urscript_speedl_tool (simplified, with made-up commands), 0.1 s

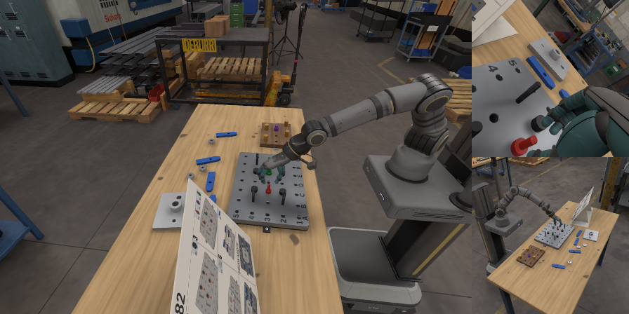R 113 552 579, -6 100 0, -100 -6 -1, 31, tips 13 18 105, 17 61 106, 3 61 105. Base. Camera 633, -1 61 79, 100 1 0

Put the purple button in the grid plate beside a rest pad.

speedl(in_tool([-0.192, -0.014, -0.103, 0.07, -0.10, 0.56]), a=5)
rq_move(150)
set_thumb([0.000, 0.000, 0.000])
set_index([0.000, 0.000, 0.000])
set_middle([0.000, 0.000, 0.000])
set_base([0.000, 0.000, 0.00])
